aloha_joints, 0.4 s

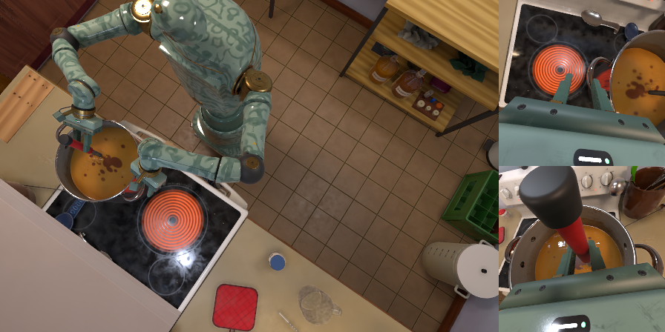R joints 92 40 -66 114 80 -96 -95, 574 -127 310, 78 20 -59, 25 -97 0, 25. L joints 116 36 -92 103 -133 98 36, 560 141 300, 57 -3 -82, -4 -100 1, 36. Torso joints 370. Base. Camera 422 476 1338, -13 -9 -99, -59 81 1
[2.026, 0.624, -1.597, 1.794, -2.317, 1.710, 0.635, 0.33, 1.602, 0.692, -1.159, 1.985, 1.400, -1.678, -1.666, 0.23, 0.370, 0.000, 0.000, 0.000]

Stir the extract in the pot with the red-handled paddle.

[2.026, 0.624, -1.598, 1.793, -2.318, 1.711, 0.635, 0.33, 1.687, 0.534, -1.248, 2.074, 1.452, -1.863, -1.355, 0.00, 0.370, 0.000, 0.000, 0.000]
